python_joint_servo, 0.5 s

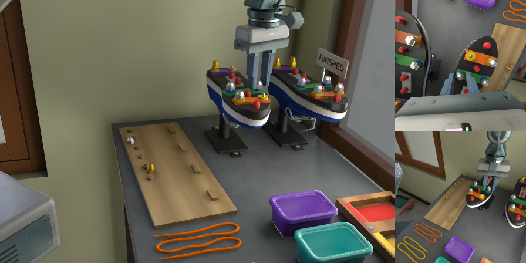R joints 6 47 -22 72 17 63 82, 652 -205 952, 1 -1 -100, -93 37 -1, 27. Torso joints 511. Base. Camera -107 -527 1229, 76 47 -44, 54 -84 3
arm.servo_j([0.113, 0.815, -0.384, 1.265, 0.302, 1.105, 1.432])
arm.gripper.move(0.027)
torso.move(0.511)
base.move(0.000, 0.000, 0.000)

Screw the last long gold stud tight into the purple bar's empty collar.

arm.servo_j([0.203, 0.793, -0.224, 1.270, 0.174, 1.084, 0.803])
